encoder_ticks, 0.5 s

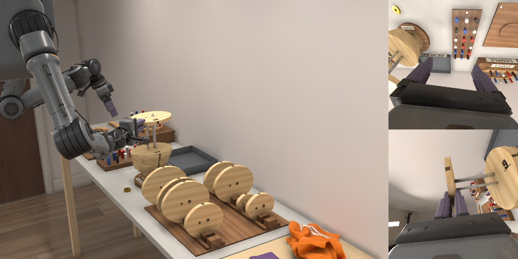R joints 12 38 -75 105 27 8 -63, 400 23 267, 66 75 1, 1 1 -100, 13. L joints -24 1 2 137 33 -94 -33, 336 300 260, 34 0 -94, 0 100 0, 94. Torso joints 610. Base. Camera 7 -1783 818, 30 90 -30, 94 -33 -4
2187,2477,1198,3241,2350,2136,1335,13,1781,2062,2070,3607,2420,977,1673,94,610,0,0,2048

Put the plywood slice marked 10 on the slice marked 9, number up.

2163,2394,1197,3039,2366,2269,1357,0,1781,2062,2070,3606,2420,978,1673,94,610,0,0,2048
